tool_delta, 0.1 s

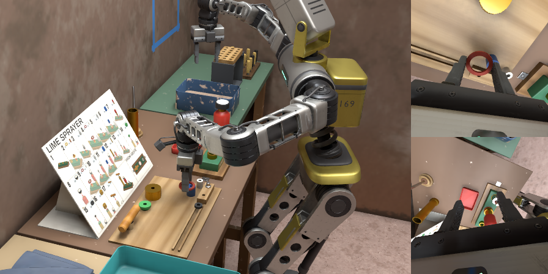R 30 729 1967, 0 100 0, 96 0 27, 64. L -23 950 1483, 0 100 0, 13 0 99, 48. Base. Camera 1021, 2 47 88, 100 -4 0

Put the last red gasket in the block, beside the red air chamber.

R500500500 L488552493500500504496 B500500500
